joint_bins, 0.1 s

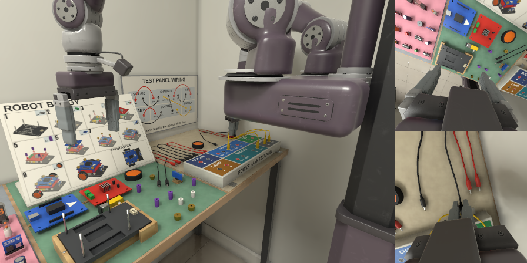R joints 19 57 26 83 2 3 -16, 474 -329 52, 18 -6 -98, -9 -99 4, 11. L joints 41 11 39 104 0 26 -24, 308 401 233, 1 0 -100, 30 -95 0, 94. Torso joints 830. Base. Camera -158 550 358, 68 -68 -27, -70 -71 1

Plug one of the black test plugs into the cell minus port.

129 125 131 131 128 123 127 24 128 128 128 128 128 128 128 255 128 128 128 128
